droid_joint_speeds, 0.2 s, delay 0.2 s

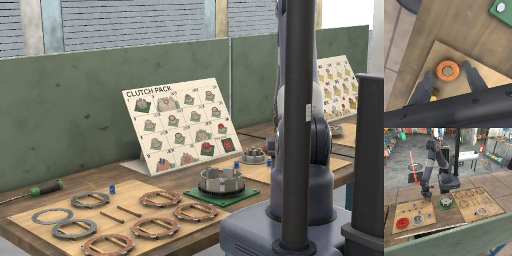R joints 41 40 103 0 37 -3, 352 -254 887, 0 1 -100, 62 78 0, 52. Torso joints 546. Base. Camera -747 916 1422, 78 -58 -23, -60 -80 -2

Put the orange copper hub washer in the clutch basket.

[0.00, 0.00, 0.00, 0.00, 0.00, 0.00, 0.71, 0.000, 0.000, 0.000, 0.00]
